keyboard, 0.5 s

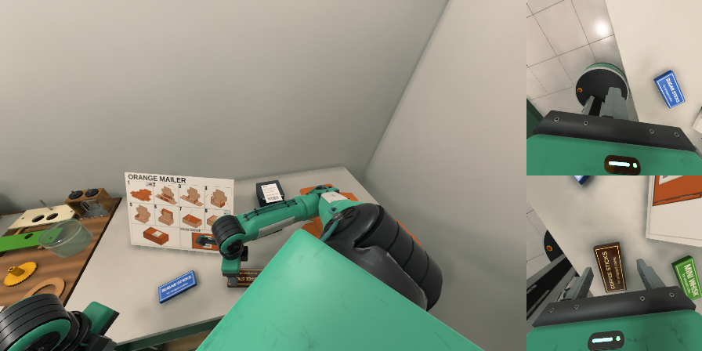R -90 614 251, 0 100 1, 0 -1 100, 79. L -358 565 54, 0 100 0, 28 0 96, 0. Base. Head -49 40. Camera 685, 0 65 76, 100 0 0

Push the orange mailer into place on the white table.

R> d4 r15 w12
